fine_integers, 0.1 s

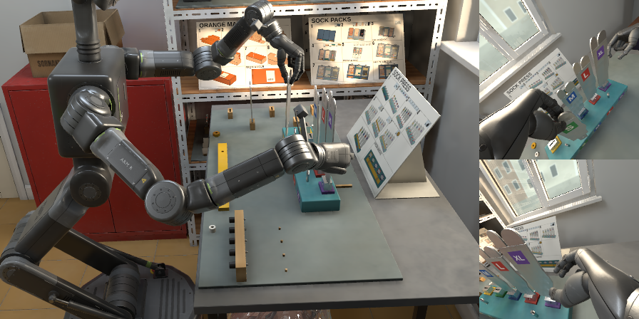R 650 -292 204, 12 82 -56, 99 -13 2, 28, tips 15 25 125, 23 69 126, 6 68 126, -10 40 64, -22 39 59. L 603 42 296, -5 -13 -99, -92 38 -1, 0, tips 15 -40 124, 23 -54 125, 6 -53 126, -9 -41 60, -20 -39 54. Base. Camera 332 -1366 807, 7 87 -48, 99 -10 -4
65021,-29157,20415,-17524,-15445,-9505,2790,1501,2541,12501,2349,6862,12557,579,6801,12566,-1007,3984,6434,-2174,3870,5937,60342,4233,29620,16773,-25177,1275,0,1498,-3973,12443,2287,-5413,12512,616,-5334,12579,-942,-4058,6018,-2034,-3856,5428,0,0,0

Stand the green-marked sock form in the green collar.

58733,-28780,21656,-16413,-17643,-8909,2792,1500,2550,12503,2346,6866,12555,577,6792,12569,-1007,3984,6634,-2153,3867,5948,64303,5500,30104,18738,-23833,1386,0,1685,-5616,11780,2151,-4670,12216,556,-4585,12202,-960,-4084,6088,-2007,-3931,5471,-2,-5,-4
